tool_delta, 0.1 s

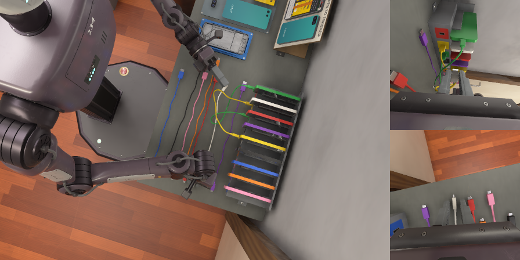R -9 1317 -40, -13 95 -28, -91 0 42, 21. L 91 1248 288, 59 9 -80, 7 -100 -6, 16. Base. Camera 1334, 0 99 10, 100 0 0

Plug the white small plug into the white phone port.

R500500500500500500479 L500500500500500500484 B500500500
